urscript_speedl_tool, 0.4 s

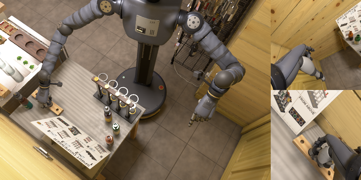R -513 1404 540, 0 100 0, -30 0 -95, 27, tips 15 26 124, 23 68 125, 5 69 125, -10 42 57, -21 38 54. L 319 961 324, 0 100 0, 51 0 86, 72, tips 15 12 123, 15 -106 124, 6 -44 74, -10 -40 66, -21 -39 60. Base. Camera 1463, 4 91 42, 100 -4 0

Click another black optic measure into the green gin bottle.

speedl(in_tool([0.033, 0.004, -0.087, 0.00, 0.00, -0.11]), a=5) # right
rq_move(223) # right
set_thumb([0.000, 0.000, 0.000]) # right
set_index([0.000, 0.000, 0.000]) # right
set_middle([0.000, 0.000, 0.000]) # right
set_ring([0.000, 0.000, 0.000]) # right
set_little([0.000, 0.000, 0.000]) # right
speedl(in_tool([0.000, 0.000, 0.000, 0.00, 0.00, 0.00]), a=5) # left
rq_move(65) # left
set_thumb([0.000, 0.000, 0.000]) # left
set_index([0.000, 0.000, 0.000]) # left
set_middle([0.000, 0.000, 0.000]) # left
set_ring([0.000, 0.000, 0.000]) # left
set_little([0.000, 0.000, 0.000]) # left
set_base([0.000, 0.000, 0.000])
